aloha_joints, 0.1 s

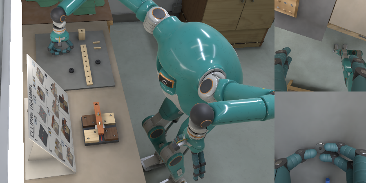R joints 116 97 -102 97 103 -72 38, 492 -445 8, 0 0 -100, 96 -28 0, 9, tips 0 -16 129, 12 16 130, -12 5 130. L joints 67 133 -30 106 -52 95 -78, 353 463 238, 0 0 -100, 0 -100 0, 126, tips 0 75 145, 12 -74 147, -12 -74 147. Torso joints 375. Base. Camera 929 986 1339, -37 -57 -73, -89 46 9
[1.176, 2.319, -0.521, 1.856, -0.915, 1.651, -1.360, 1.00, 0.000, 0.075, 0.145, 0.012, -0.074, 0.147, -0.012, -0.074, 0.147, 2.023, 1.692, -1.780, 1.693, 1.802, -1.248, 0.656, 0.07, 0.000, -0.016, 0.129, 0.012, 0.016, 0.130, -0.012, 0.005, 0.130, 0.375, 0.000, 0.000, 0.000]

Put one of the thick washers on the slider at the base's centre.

[1.176, 2.319, -0.520, 1.855, -0.915, 1.651, -1.359, 1.00, 0.000, 0.075, 0.145, 0.012, -0.074, 0.147, -0.012, -0.074, 0.147, 2.024, 1.693, -1.778, 1.694, 1.802, -1.252, 0.656, 0.00, 0.000, -0.013, 0.128, 0.012, 0.012, 0.129, -0.012, 0.006, 0.129, 0.375, 0.000, 0.000, 0.000]
